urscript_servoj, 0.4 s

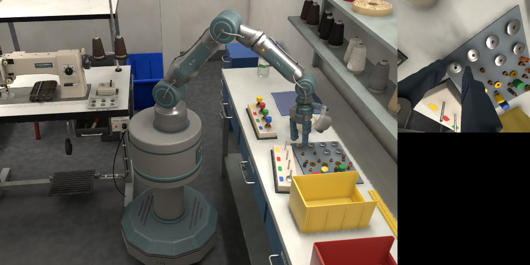R joints 13 32 95 -5 46 119, 617 -156 46, 11 -9 -99, 77 -63 14, 35. Torso joints 14. Camera 357 -1580 1025, -10 82 -56, 99 12 0
servoj([0.2341, 0.5550, 1.6493, -0.0892, 0.8098, 2.0812])
rq_move(157)
set_torso([0.014])

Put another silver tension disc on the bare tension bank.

servoj([0.2350, 0.5607, 1.6540, -0.0896, 0.7995, 2.0808])
